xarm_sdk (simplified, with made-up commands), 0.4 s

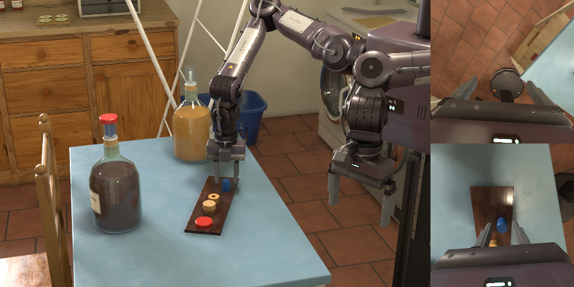R 285 -473 48, 0 0 -100, -64 77 0, 45. L 499 114 275, 0 0 -100, 0 -100 0, 110. Base. Camera 1452 694 919, -63 -66 -42, -71 70 -2
right.set_servo_cartesian([284.9, -472.5, 48.2, -179.8, -0.2, -140.0])
right.set_gripper_position(346)
left.set_servo_cartesian([498.8, 114.3, 275.2, -179.9, 0.1, 0.0])
left.set_gripper_position(850)
base.move(0.0, 0.0, 0.0)

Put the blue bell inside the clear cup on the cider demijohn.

right.set_servo_cartesian([284.6, -472.5, 48.4, -179.8, -0.2, -140.0])
right.set_gripper_position(168)
left.set_servo_cartesian([498.9, 114.2, 275.1, -179.9, 0.1, 0.0])
